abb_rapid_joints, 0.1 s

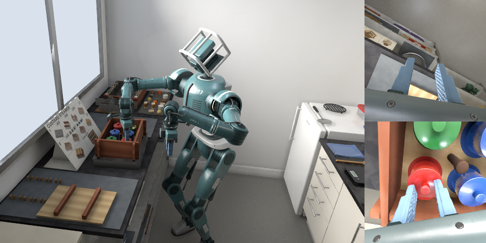R joints 84 30 -86 93 -94 91 75, 477 -108 959, -1 0 -100, -20 -98 0, 29. L joints 95 59 -77 101 96 -106 21, 448 302 1087, 0 0 -100, 37 93 0, 34. Torso joints 415. Base. Camera 1108 1330 1838, -52 -73 -44, -83 55 6
T_ROB_R: MoveAbsJ [84.1,30.0,-86.3,93.5,-94.3,91.4,75.1], vmax, fine, tool0;
T_ROB_R: g_MoveTo 28.7;
T_ROB_L: MoveAbsJ [94.7,59.0,-77.0,101.0,96.0,-106.3,21.5], vmax, fine, tool0;
T_ROB_L: g_MoveTo 34.4;
Set_torso [415.3];
Set_base [0.0,0.0,0.0];

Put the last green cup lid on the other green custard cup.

T_ROB_R: MoveAbsJ [85.2,30.1,-85.6,93.7,-93.3,92.6,75.1], vmax, fine, tool0;
T_ROB_L: MoveAbsJ [94.7,59.0,-77.0,101.1,96.0,-106.3,21.5], vmax, fine, tool0;
Set_base [0.0,0.1,0.0];
